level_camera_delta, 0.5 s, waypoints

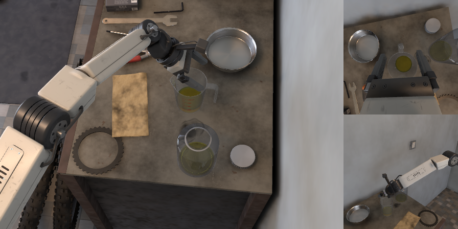R 53 977 619, 70 71 -11, -15 0 -99, 68. Camera 1136, -2 89 46, 100 2 0

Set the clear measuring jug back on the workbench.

R477460500499500500500
